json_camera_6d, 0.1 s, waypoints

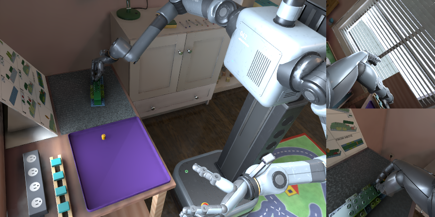R -336 -153 1250, -31 90 31, -70 -43 57, 0, tips 17 40 122, 24 51 123, 6 44 72, -13 41 64. L 72 195 605, -95 -28 11, 28 -71 65, 96, tips 17 13 122, 29 -106 123, 6 -107 125, -18 -107 121. Base. Camera 849, 10 -71 -70
{"right": {"position": [-0.336, -0.153, 1.250], "rotation": [-0.643, 0.044, -0.765, -0.702, -0.433, 0.565], "gripper": 0.000, "thumb": [0.017, 0.040, 0.122], "index": [0.024, 0.051, 0.123], "middle": [0.006, 0.044, 0.072], "ring": [-0.013, 0.041, 0.064]}, "left": {"position": [0.072, 0.195, 0.605], "rotation": [0.107, -0.650, -0.752, 0.280, -0.706, 0.650], "gripper": 0.096, "thumb": [0.017, 0.013, 0.122], "index": [0.029, -0.106, 0.123], "middle": [0.006, -0.107, 0.125], "ring": [-0.018, -0.107, 0.121]}, "base": [0.000, 0.000, 0.000]}

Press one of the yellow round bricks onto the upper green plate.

{"right": {"position": [-0.336, -0.152, 1.252], "rotation": [-0.651, 0.046, -0.758, -0.696, -0.434, 0.572], "gripper": 0.012, "thumb": [0.017, 0.025, 0.123], "index": [0.025, 0.067, 0.125], "middle": [0.006, 0.044, 0.074], "ring": [-0.013, 0.040, 0.067]}, "left": {"position": [0.072, 0.196, 0.606], "rotation": [0.105, -0.656, -0.747, 0.287, -0.699, 0.655], "gripper": 0.096, "thumb": [0.017, 0.013, 0.122], "index": [0.029, -0.106, 0.124], "middle": [0.006, -0.107, 0.125], "ring": [-0.018, -0.107, 0.121]}, "base": [0.000, 0.000, 0.000]}
